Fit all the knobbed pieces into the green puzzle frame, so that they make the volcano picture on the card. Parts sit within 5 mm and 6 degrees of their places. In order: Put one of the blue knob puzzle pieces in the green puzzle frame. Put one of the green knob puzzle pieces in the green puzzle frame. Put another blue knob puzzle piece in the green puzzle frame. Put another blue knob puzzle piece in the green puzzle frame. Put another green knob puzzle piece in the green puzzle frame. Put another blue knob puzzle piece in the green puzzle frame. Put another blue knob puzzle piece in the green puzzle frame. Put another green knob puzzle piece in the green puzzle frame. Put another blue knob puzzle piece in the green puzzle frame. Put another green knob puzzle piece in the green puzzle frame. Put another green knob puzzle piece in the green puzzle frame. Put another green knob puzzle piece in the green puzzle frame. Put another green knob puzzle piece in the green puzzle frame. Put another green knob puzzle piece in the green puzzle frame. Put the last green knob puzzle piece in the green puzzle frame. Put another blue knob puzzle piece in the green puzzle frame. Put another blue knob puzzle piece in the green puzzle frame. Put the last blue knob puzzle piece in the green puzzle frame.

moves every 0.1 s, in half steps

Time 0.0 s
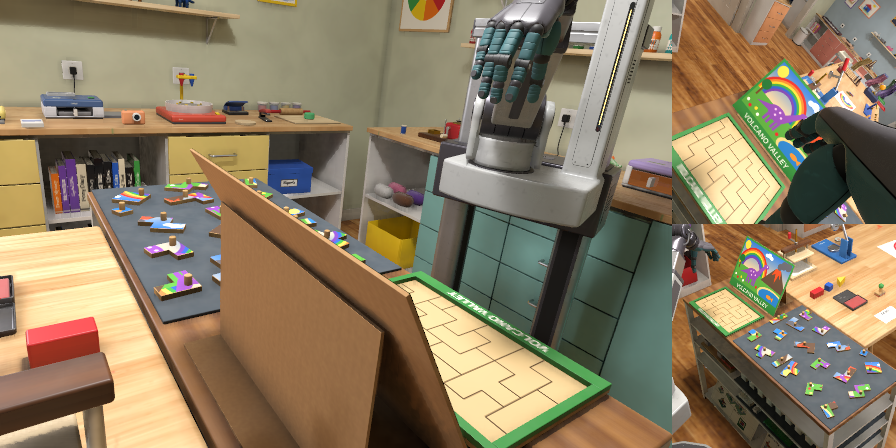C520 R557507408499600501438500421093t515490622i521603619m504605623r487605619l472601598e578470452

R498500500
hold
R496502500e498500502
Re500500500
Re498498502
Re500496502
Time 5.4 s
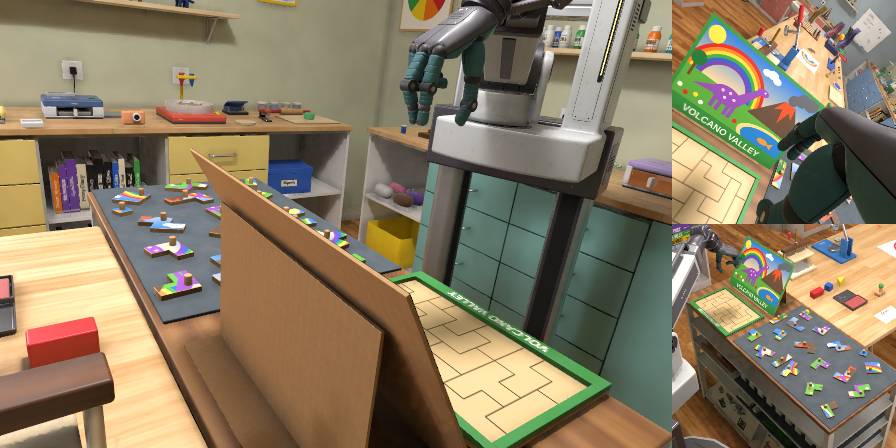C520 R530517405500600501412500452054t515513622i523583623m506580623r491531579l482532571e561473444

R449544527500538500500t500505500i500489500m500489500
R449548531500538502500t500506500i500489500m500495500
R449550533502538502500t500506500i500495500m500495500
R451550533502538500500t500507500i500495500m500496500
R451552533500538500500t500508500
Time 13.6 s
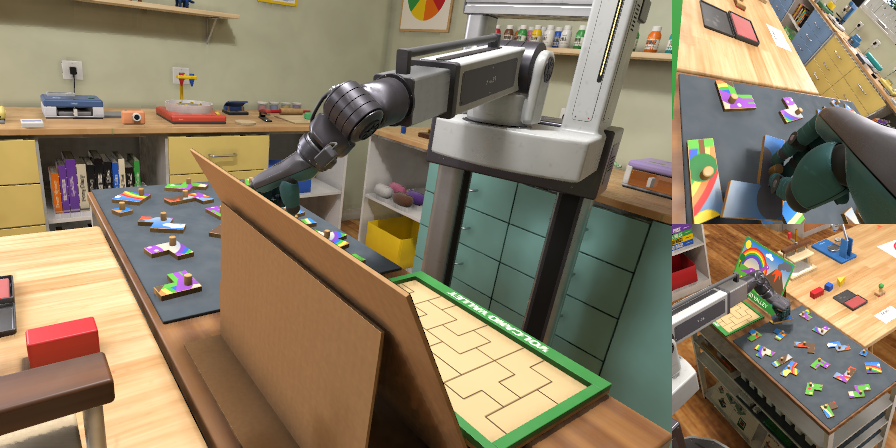C520 R477570426501600500402501518003t515540622i524562623m506554622r492530572l483531564e520516443

R527500485498462500500
R527500485498462500500
R527500485500462498500
R527500485500462498500
R526500483498462500500
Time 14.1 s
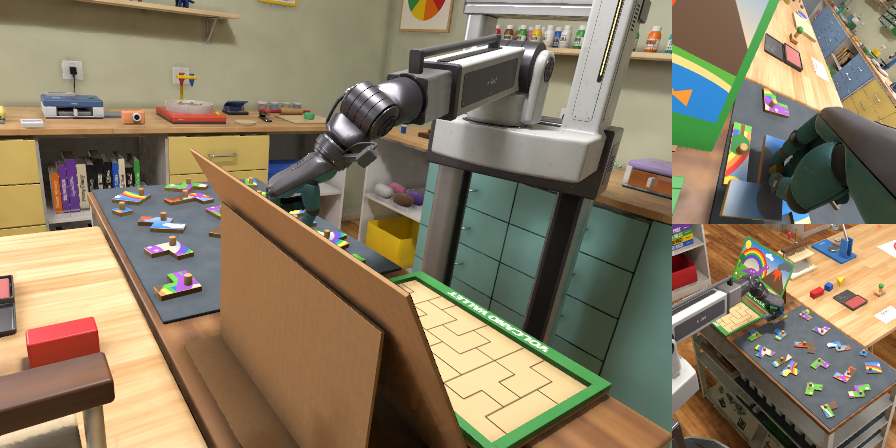C520 R485570422501600500402501482003t515540621i523562622m506554622r492530572l483531564e526515449

R526500483498462500500
R526500483500462498500
R524500481500462498500
R524500481500462498500
R524500481500462498500
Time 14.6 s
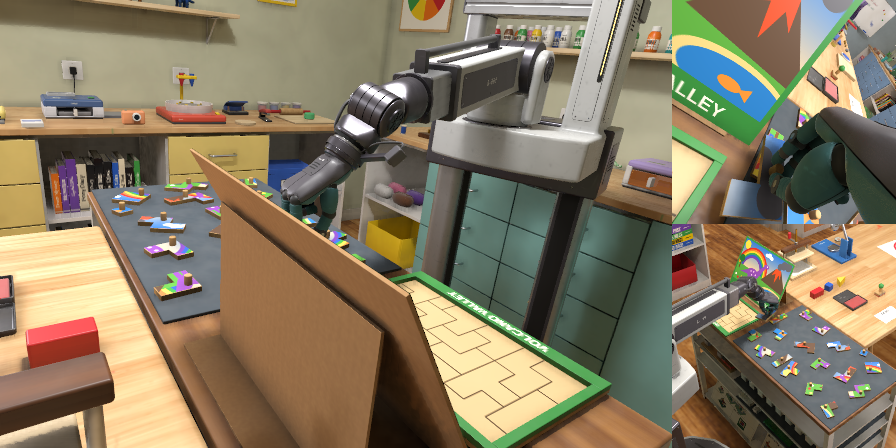C520 R492570417501600501414501449003t515540621i523562622m506554622r492530572l483531564e529515453

R524500481498462498500
R524500481498460498500
R524500481500460498500
R522500480500462500500
R520500478500462498500
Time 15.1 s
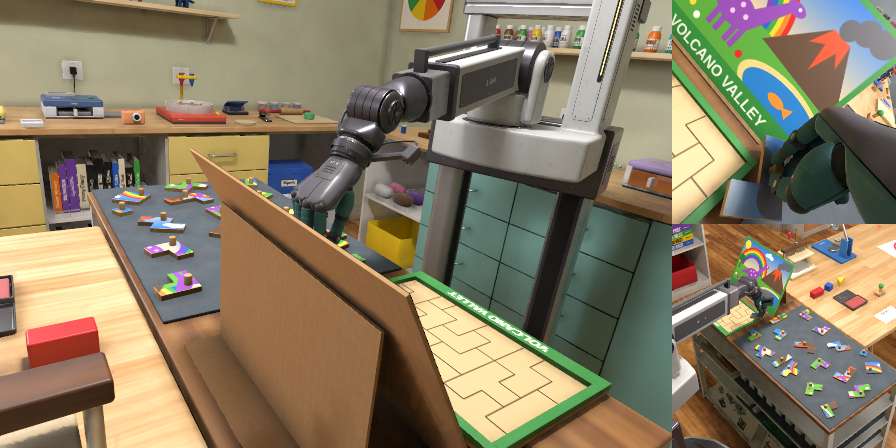C520 R499570411500600501438501422003t515540621i523562622m506554622r492530572l483531564e529515454

R522502478500462498500
R522502476500462498500
R520500476500462498500
R520500476500462498500
R519500474500462498500
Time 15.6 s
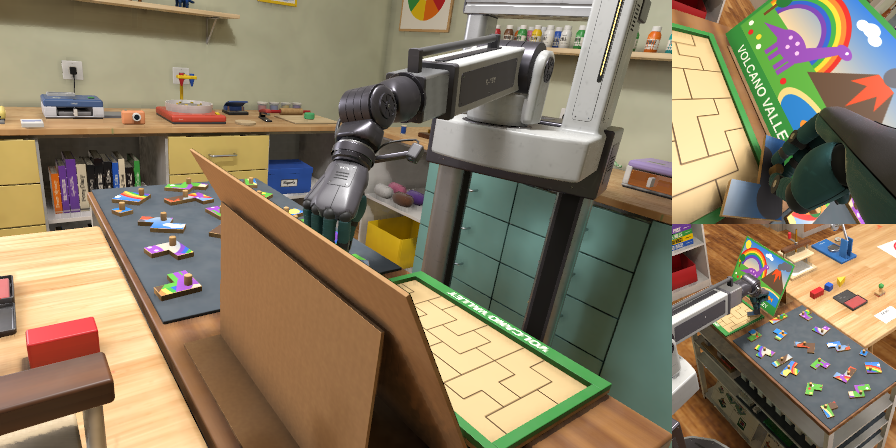C520 R505570405500600502469502405003t515540621i523562622m506554622r492530572l483531564e526515451

R519500472500460498500
R517502472500460498500t501504500m500500501
R515508474500464498500
R511514475500468498500
R510520481500476498500
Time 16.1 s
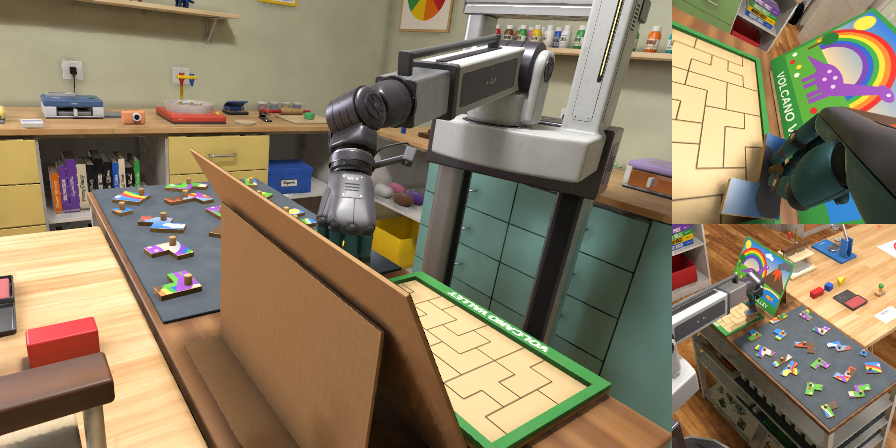C520 R509572398500600502502502400003t515540623i523562622m506554623r492530572l483531564e521517444

R505524487500484498500
R501520494500492498500
hold
hold
R498500500
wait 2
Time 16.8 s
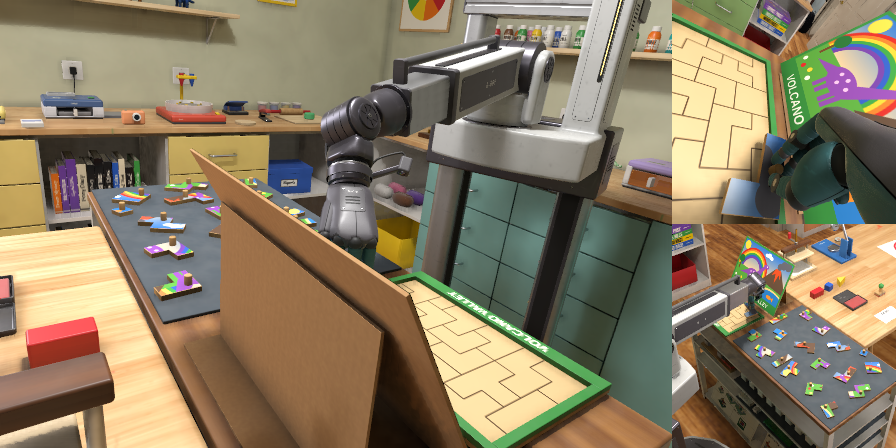C520 R510575397501600502507502400003t515540623i523562622m506554623r492530572l483531564e519520442

hold
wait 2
R496504498502490504500
R494506499507480507500
R496508498509476507500
R496508498507478505500
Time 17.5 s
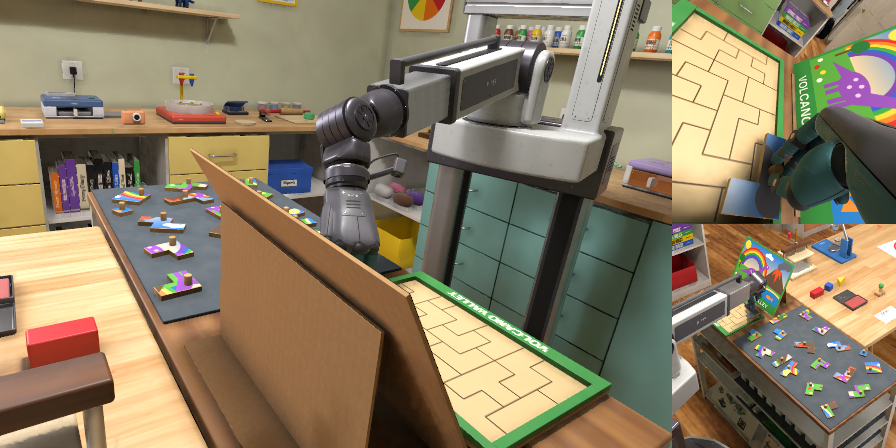C520 R509576397496600506520507402003t515540623i523562622m506554623r492530572l483531564e518520439

R496514498504486504500
R498518500
R500518500
R498516500
R494512501
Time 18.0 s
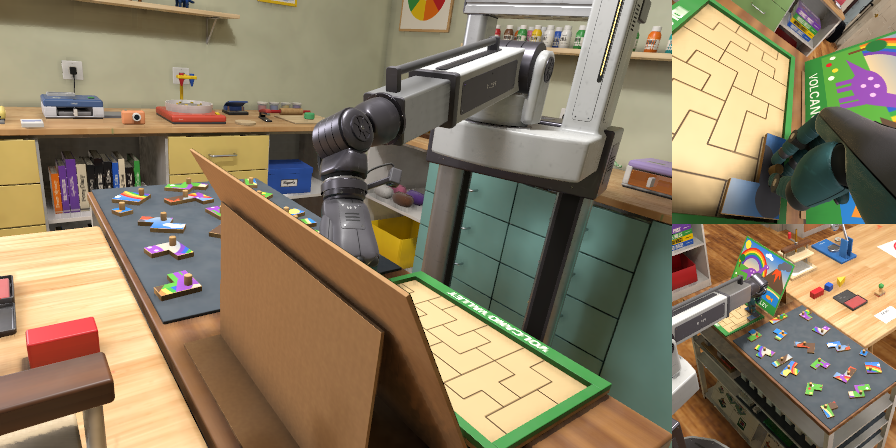C520 R508580397494600507524509403003t515540623i523562622m506554623r492530572l483531564e517523438

R490506501
R492504501
R494504501t501504498i500498500
R496504500t500503499m500498499
hold
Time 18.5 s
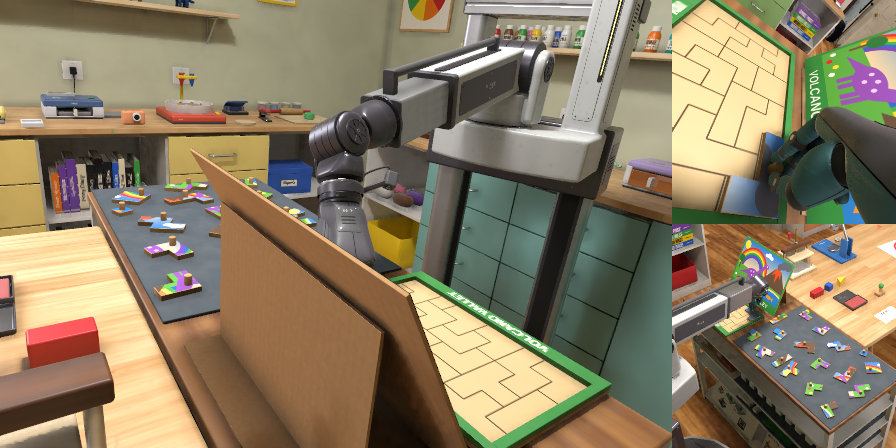C520 R507582397494600507524509403003t516541622i524563623m506554623r492530572l483531564e516524438

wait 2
Rt500501500i500498500
Rt501500500i500501500r500500501l499500500
Rt500499500m500501500r500500501l500500501
Ri500501500m500502500r500500499l501500500
Rt500499500i500501500r500500499l501500500
Rt500498500i500501500m500502500
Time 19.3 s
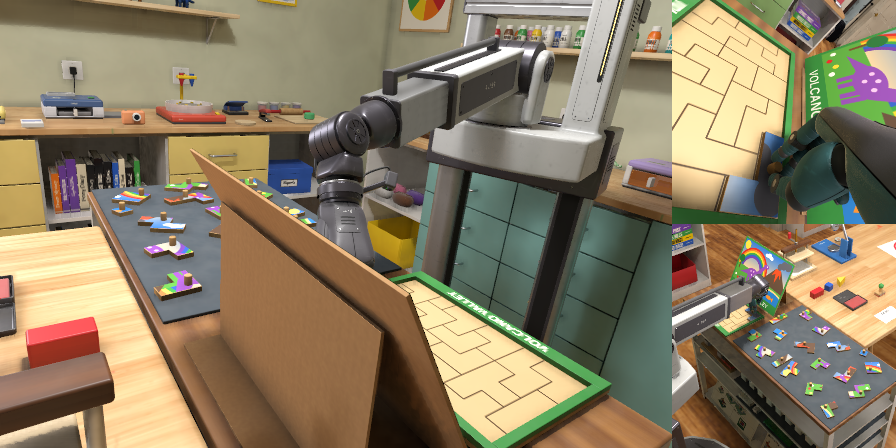C520 R507582397494600507524509403005t515539623i524565623m506554622r492530572l482531564e516524438

Rt500495500i500505500m500505500
Rt500490500i500508500m500511501r500501503l500501502
Rt500490500m500511501
Ri500502499m500507500r499501503l500501502
Ri500499500r499501503l500501505
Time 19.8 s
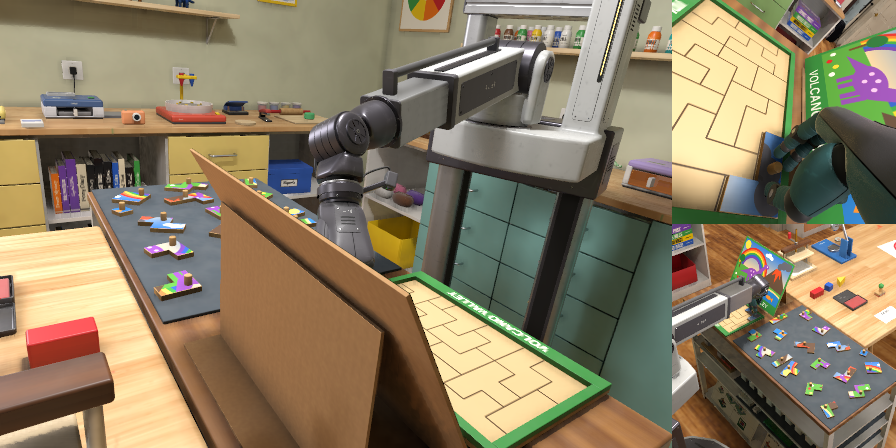C520 R507582397494600507524509403025t515529623i524572623m506566623r492531575l482532566e516524438

Ri500497500m500501500
R498490500r500500502
R498474500i500497500
R493462515i500497500
R484456538
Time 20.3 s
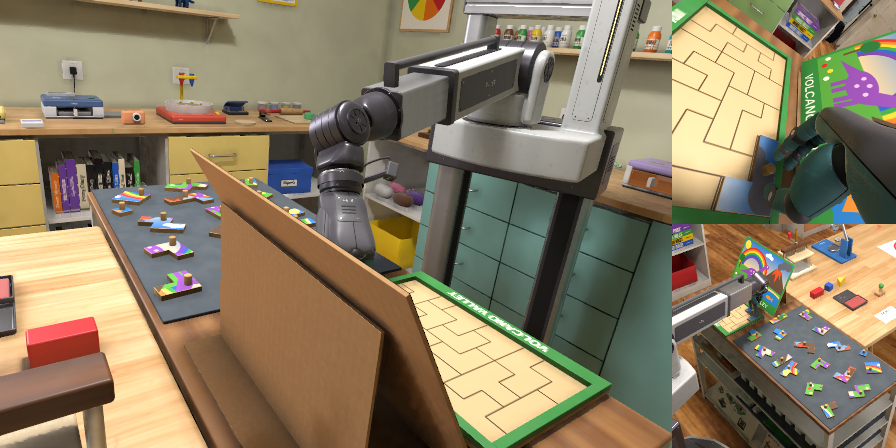C520 R507577398494600507524509403025t515528622i524568623m506567623r491531578l482532570e515520439

R472460563
R462472584498500498500
R457486595
R456496599500500498500
R456500601500502498500
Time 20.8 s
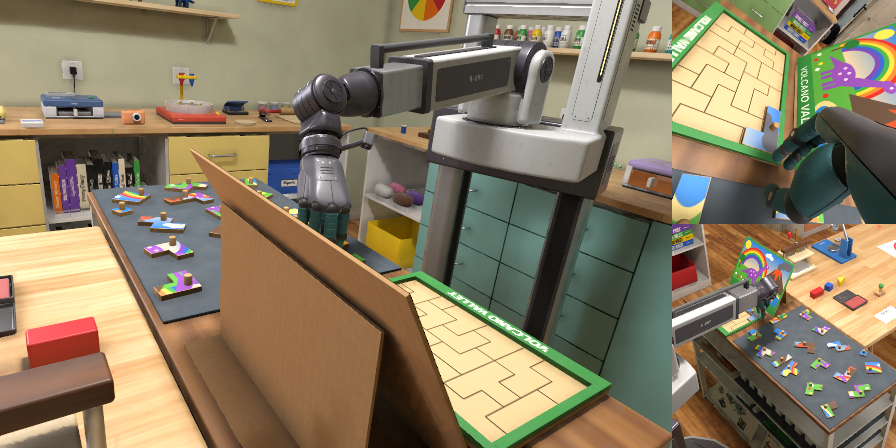C520 R498570420495600506524507403024t515528622i524567623m506567623r491531578l482532570e509515459

R454500601500502498500
R454502601
R456502599500500498500
R456502599
R456502599
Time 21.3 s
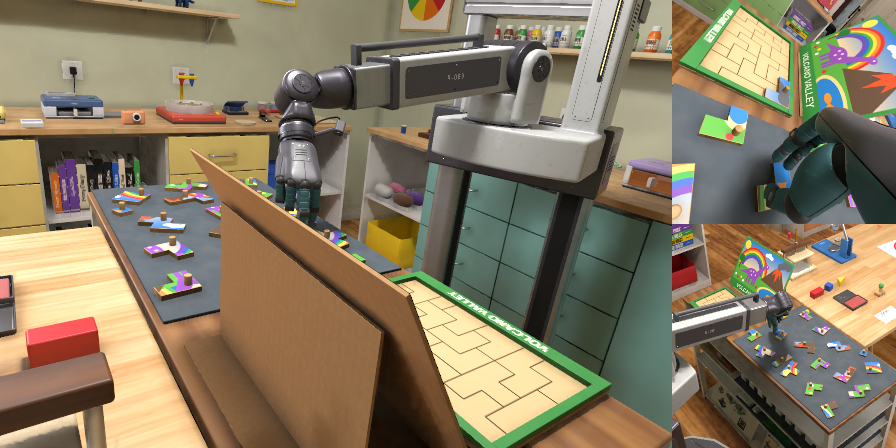C520 R487570447497600504523504403024t515528622i524567623m506567623r491531578l482532570e500515483

R454502599500502498500
R454502599
R456502599
R456502599
R456502599500500498500
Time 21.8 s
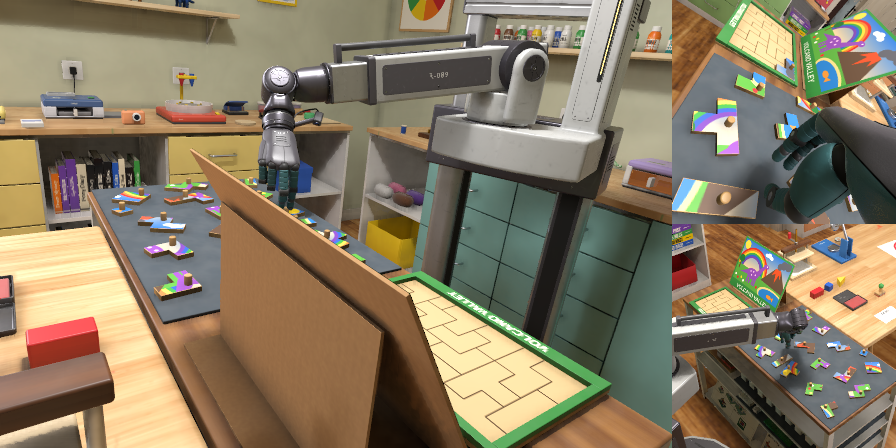C520 R477570471498600502522503402024t515528622i524567623m506567623r491531578l482532570e491516505

R454502599
R454502599500502498500
R454502601
R456502599
R456504599500500498500
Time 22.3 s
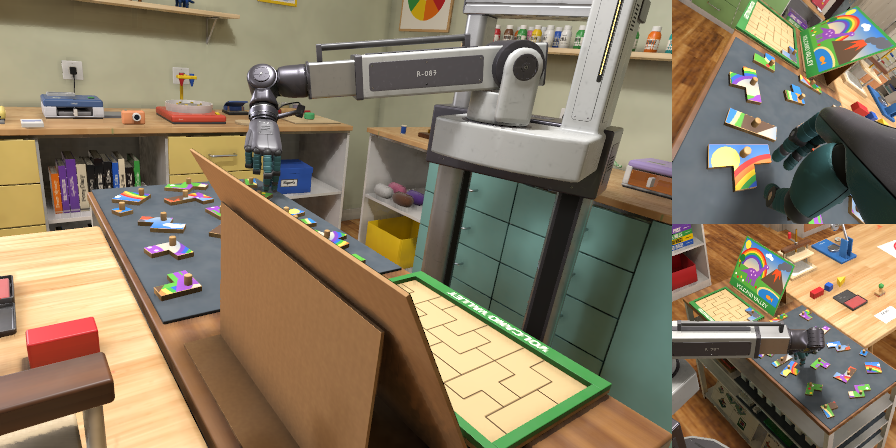C520 R465570501499600501521501402024t515528622i524567623m506567623r491531578l482532570e480516528

R457510593
R462518580
R472524559
R484524536
R492518517
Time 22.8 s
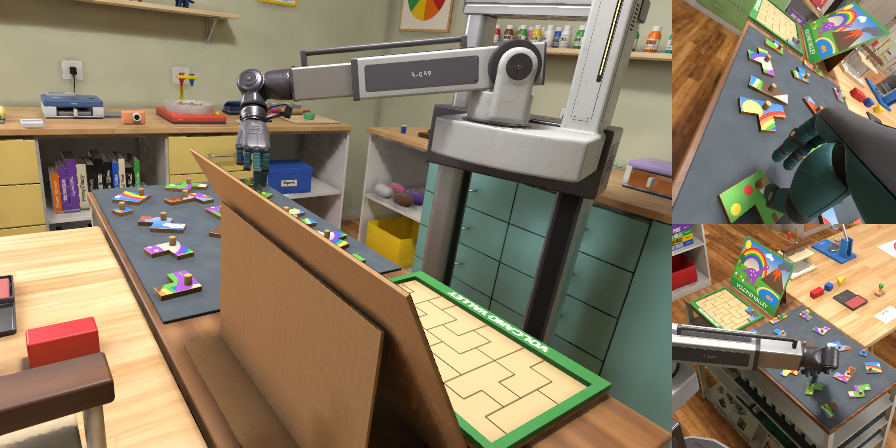C520 R457575520500600500521500402024t515528622i524567623m506567623r491531578l482532570e472520544

hold
R498502498500502500500
hold
hold
R502510498
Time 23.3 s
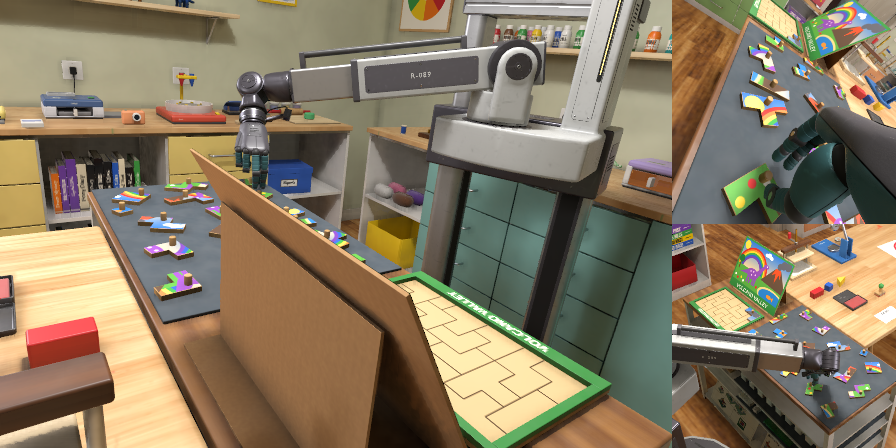C520 R456576521500600500520500402024t515528622i524567623m506567623r491531578l482532570e472521545

R502518498
R502524498
R500524498
R500518498
R500512498
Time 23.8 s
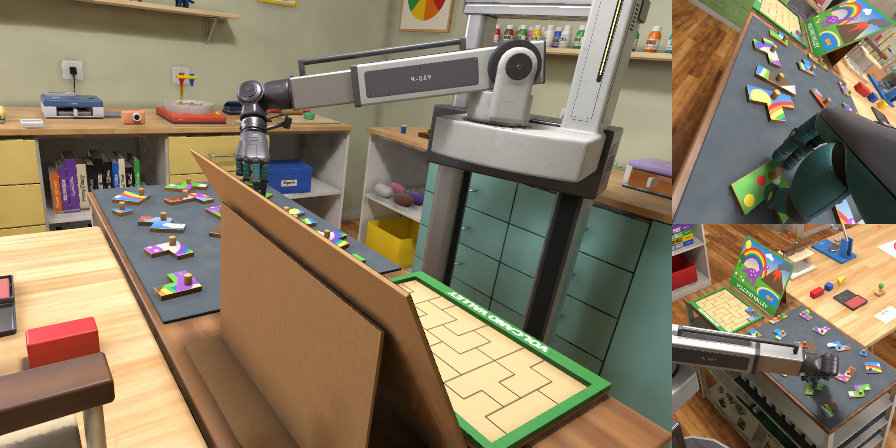C520 R457581521500600500520500402024t515528622i524567623m506567623r491531578l482532570e472526545

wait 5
R500500496
hold
hold
hold
Rt500505500i500496500m500496500
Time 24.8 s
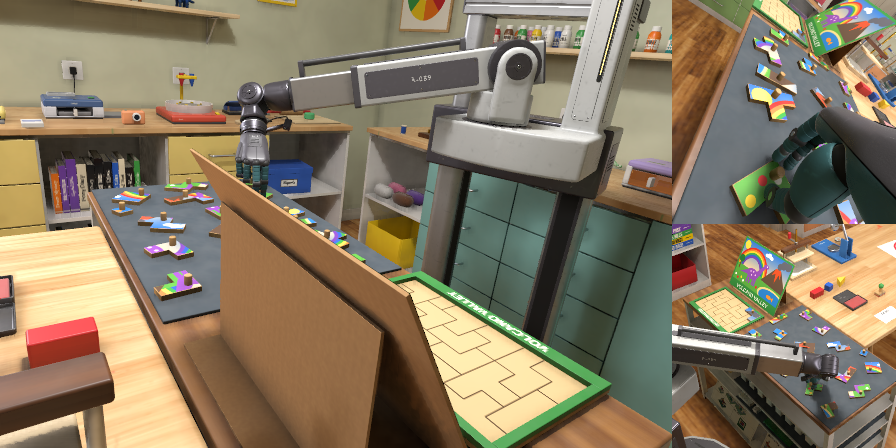C520 R457582521500600500520500402024t515528622i524567623m506567623r491531578l482532570e472526545

Rt500506500i500494500m500494500
R500500500t500506499i500494499
Rt500506500i500495499m500494500
Rm500494500
Rt500504500m500494500
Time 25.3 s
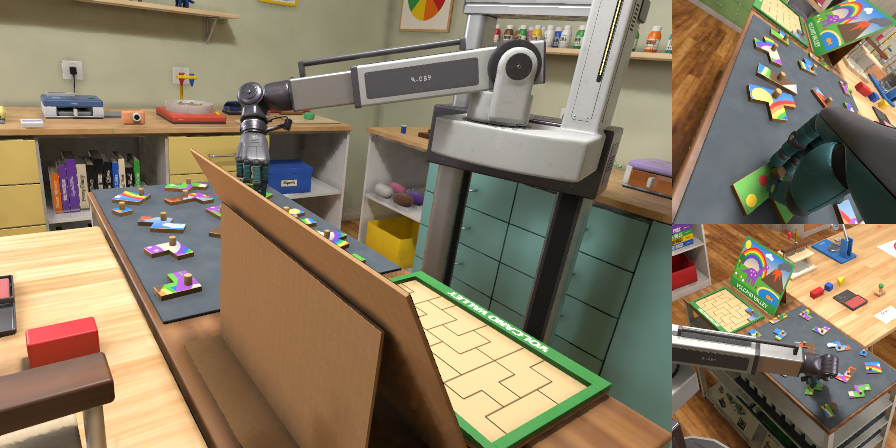C520 R457582521500600500520500402007t515536622i524559622m506558623r491531578l482532570e472526545

Rt500505500m500494500
Rt500501499m500499499
hold
hold
Rt500506499i499503501m500495499r500500498
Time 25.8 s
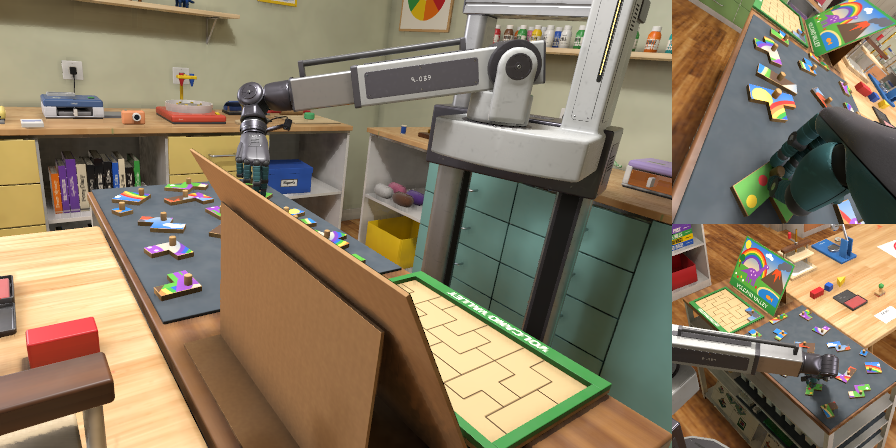C520 R457582521500600500520500402006t515537622i524559622m506557623r491531578l482532570e472526545

Rt500507498r500499496l501500498
R500490498i499501500m500496499l501499497
R500474498t500503499i499497499m500499500r500499496l501499497
R507460489500498500500i500497500m500499500r500499496l501500498
R519452472500494500500r500499496l501500498
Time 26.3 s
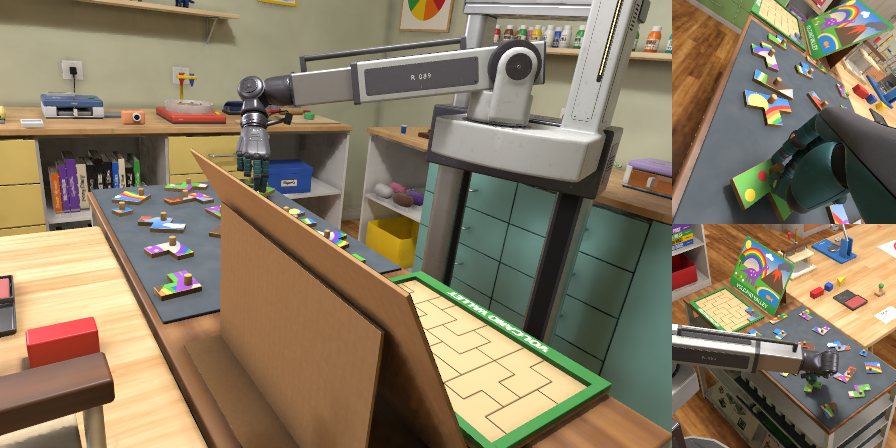C520 R457578521500600500520500402002t515540621i523562623m506552622r491530575l482531566e473522544

R537458450502492500500i500497500
R553470428502488500500
R564484417500486500500
R567494413500486498500
R567498411500486498500
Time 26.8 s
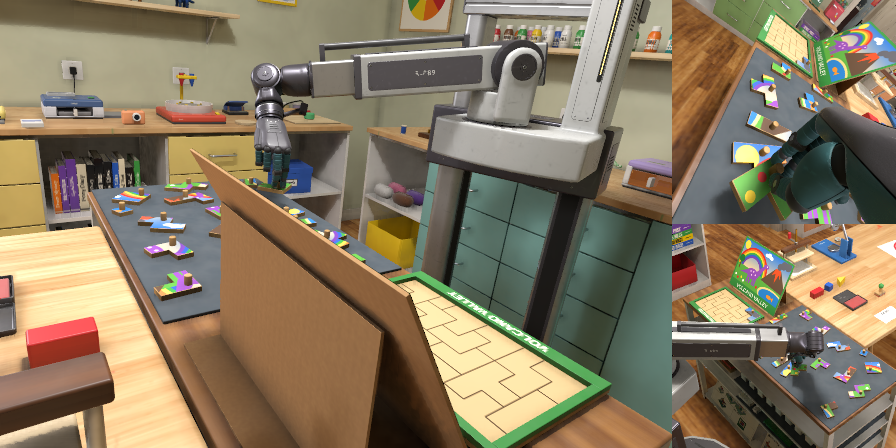C520 R471570502499600501531501405002t515540622i524562623m506552622r492530572l483531564e484516528

R567500411498486498500
R567502411498484500500
R567502411498484500500
R567500411500486498500
R567500411500486498500
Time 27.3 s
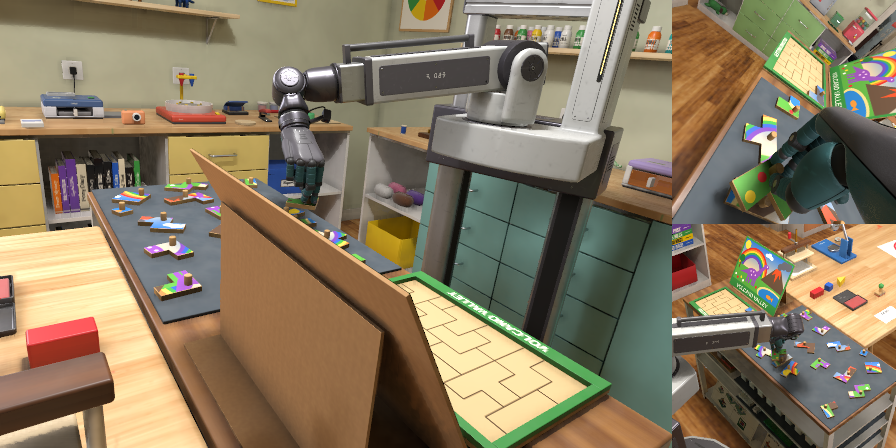C520 R489570478499600501544501410002t515540622i524562623m506552622r492530572l483531564e498515507

R567502411498486500500
R567502411498486500500
R567500411498486500500
R567500411498484498500
R567500411498484498500
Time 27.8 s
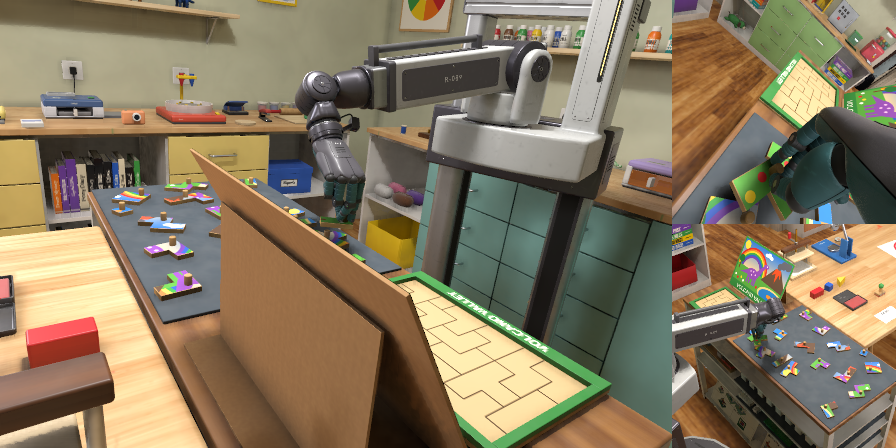C520 R507570455499600501556502417002t515540622i524562623m506552622r492530572l483531564e511515487

R567500411498486500500
R567500411498486500500
R565500411498486498500
R565500411498486498500
R565500411498486498500
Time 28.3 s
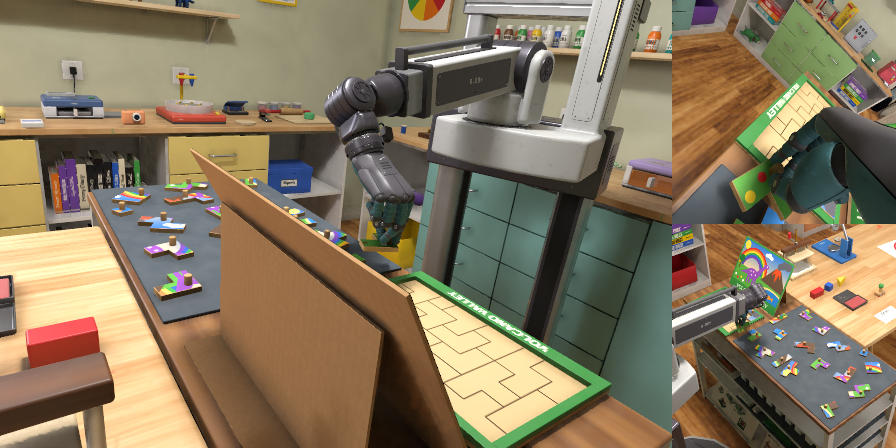C520 R524570433498600501566502425002t515540622i524562623m506552622r492530572l483531564e523515465

R567500411498486498500
R567500411498486500500
R565502411498484500500
R565502411498484498500
R567500411498486498500
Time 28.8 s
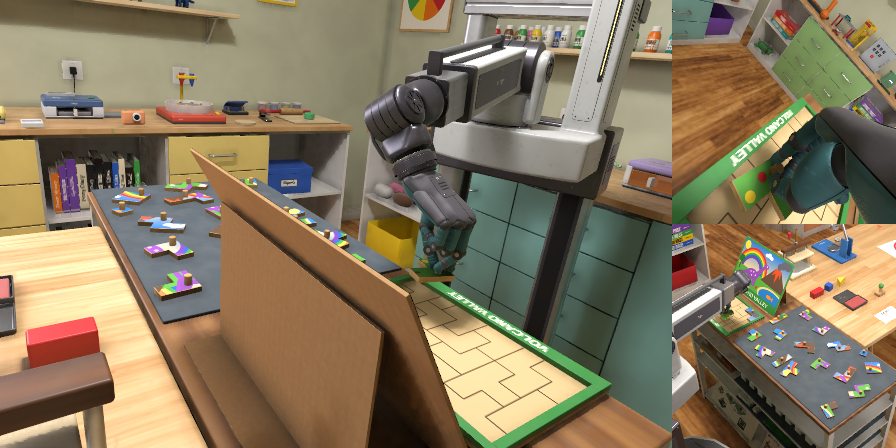C520 R543570407498600501576502436002t515540622i524562623m506552622r492530572l483531564e535515442

R567500411498486498500
R565500411498486498500
R565500411498486500500
R565500411498486500500t501503499i499497499m500499499r500500498
R567502411498486498500
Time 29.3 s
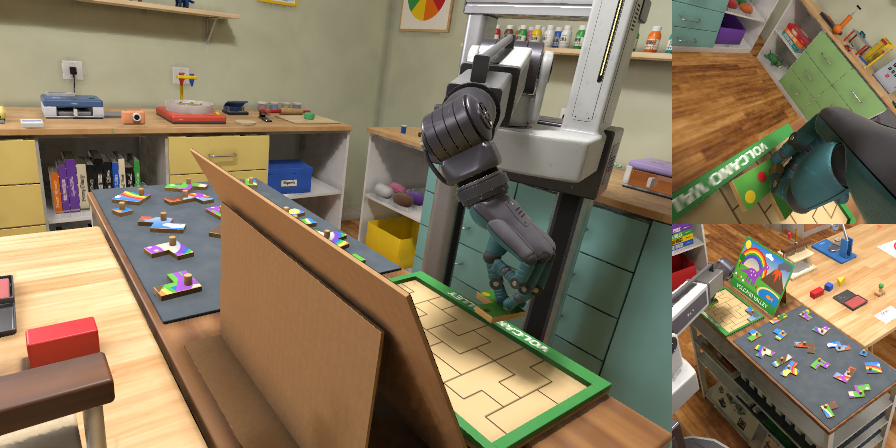C520 R560570386497600501584503445002t515540622i524562623m506552622r492530572l483531564e547516418

R562508415498486498500
R553514426498488500500
R538520444500492500500
R525522465500494498500
R510518483
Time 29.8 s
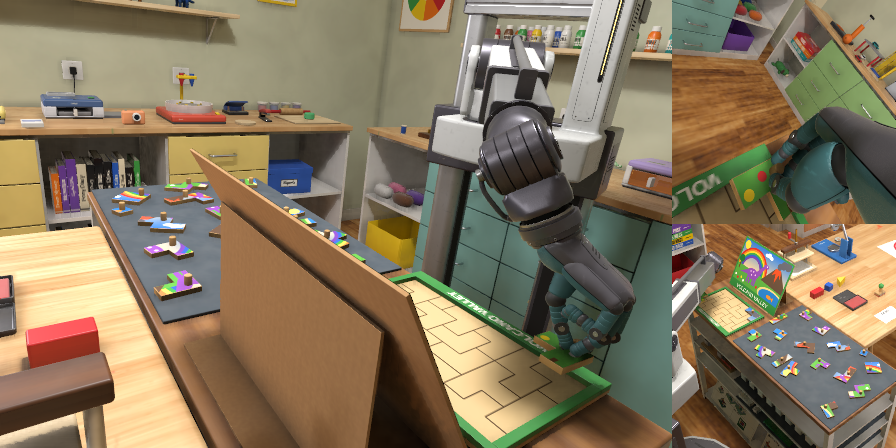C520 R574574367497600501589503455001t515540622i524562622m506551622r492530572l483531564e556519399

R501508494
hold
hold
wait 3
R496500502
hold
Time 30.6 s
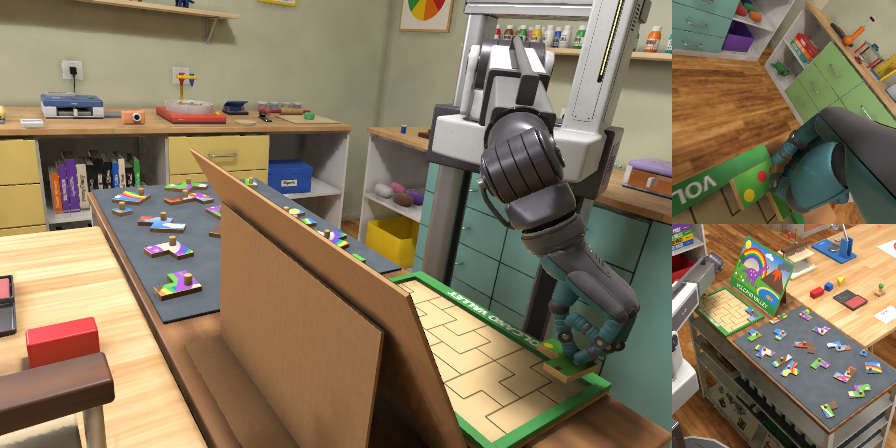C520 R575575366497600500589502455001t515540622i524562622m506551622r492530572l483531564e556521399

hold
R498498500
hold
R496502498500498500500
R494510497502492502500
R494516497504492502500
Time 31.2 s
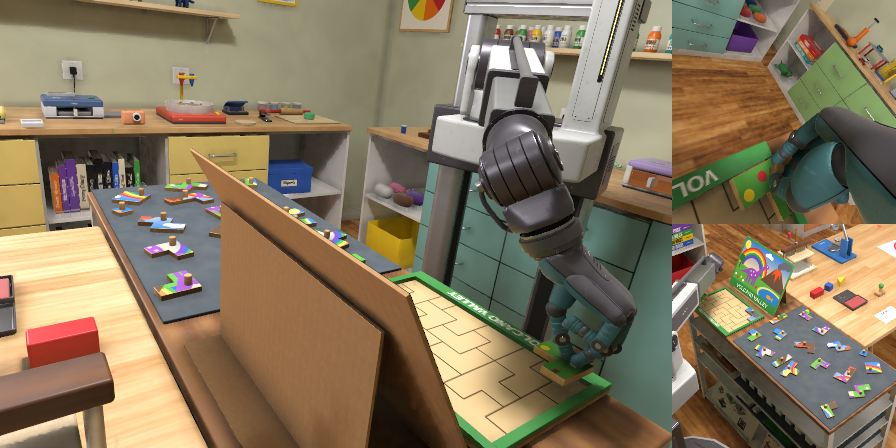C520 R574577366497600501591503458001t515540622i524562622m506551622r492530572l483531564e556521398

R496518498
R498518500
R498516500
R500512500
R506508499
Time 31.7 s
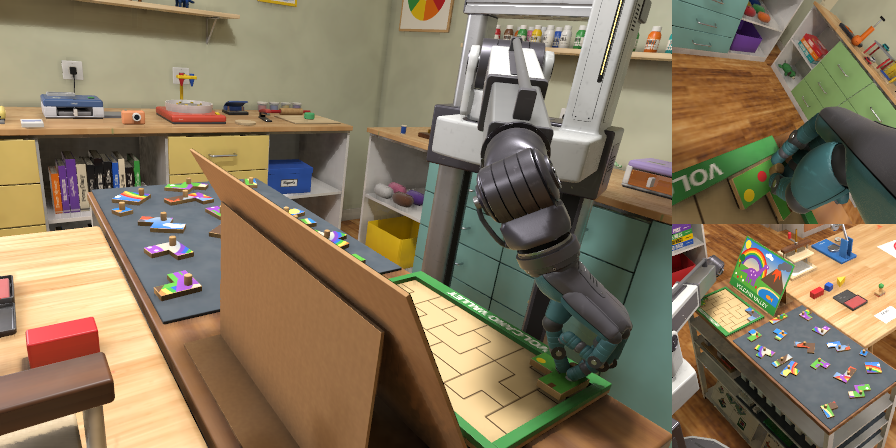C520 R574581366497600502591504459001t515540622i524562622m506551622r492530572l483531564e556525396

R508506499
R504504500
R498502500
R498502500
hold
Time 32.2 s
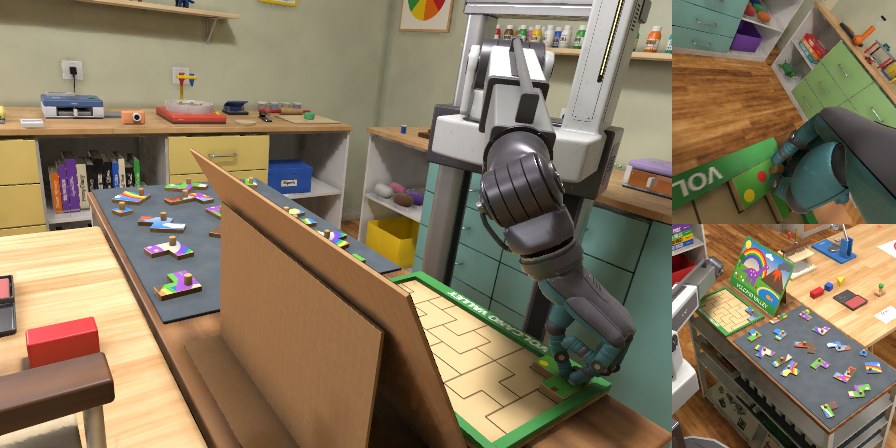C520 R575582365497600502591504459001t515540622i524562622m506551622r492530572l483531564e557526396

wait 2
Rt500502500i500499500r500500499
Rt500499500i500499500r500500501l500500501
Ri500501500m500501500r499500500l499500500
Rr500500499l501500500
Rt500499500i500502500m500502500r500500499l501500500
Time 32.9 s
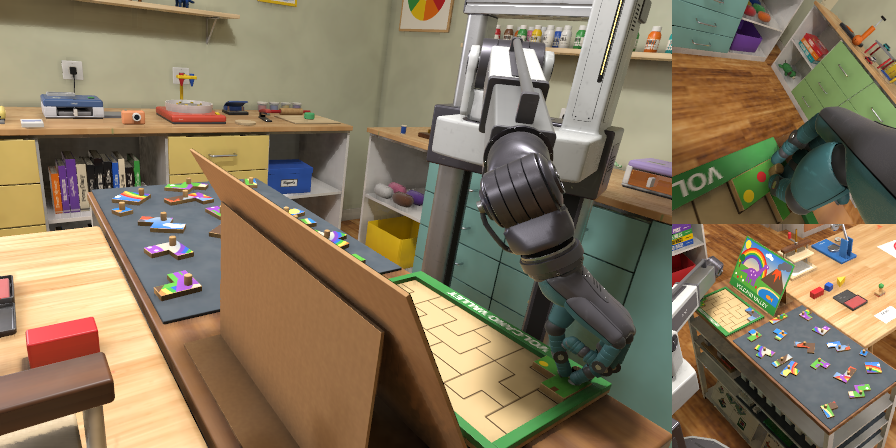C520 R575582365497600502591504459004t515538622i524563623m506551621r491530572l482531564e557526396

Rt500499500m500503500
Rt500495500i500505500m500507500
Rt500491500i500509500m500515501r500501503l500501502
Ri500507500m500512501l500500504
Rr500501503l500500504
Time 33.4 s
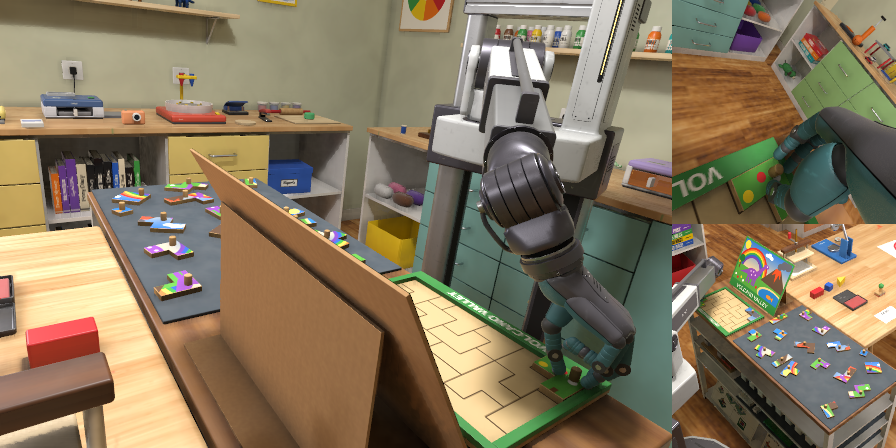C520 R575582365497600502591504459022t515531622i524571623m506565622r492530574l482531566e557526396

Rt500497500i500500501r500501503l500500504
Ri500499500
R498490500i500498500l500501502
R498474500i500497499
R490458505500506498500i500497500l500501501
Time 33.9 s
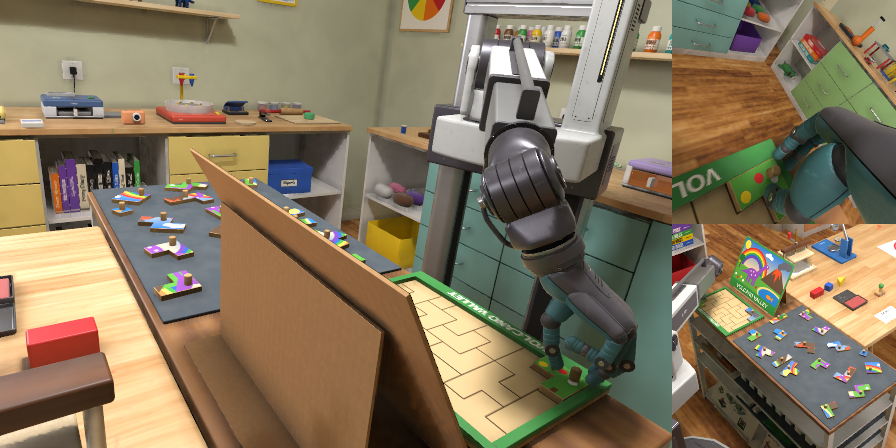C520 R575580365497600502591504459025t515528622i524570623m506567622r492531578l482532570e557524396

R479448510500516498500i500497500l500501501
R465456516500526500500
R460474518500534500500
R456488521500538500500
R454496523500538500500
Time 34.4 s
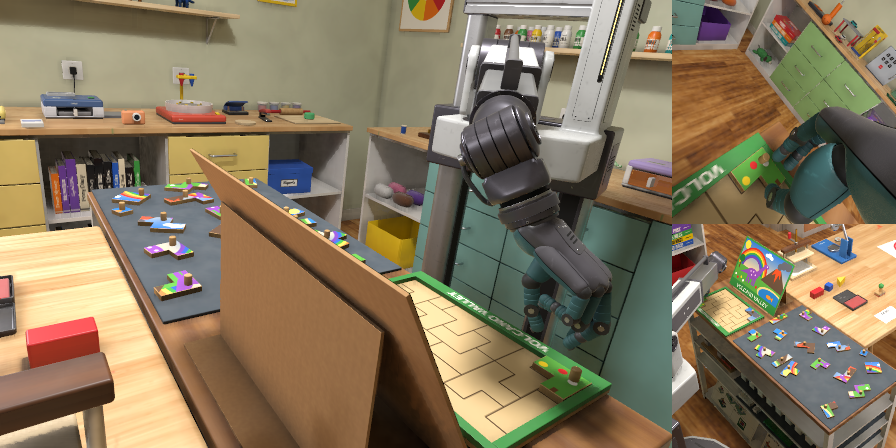C520 R567571370498600502578503437024t515528622i524567623m506567622r492532578l482532570e552516406

R456498523500536500500
R456500523500536500500
R456500523500538500500
R456500523498538500500
R456498523498538500500
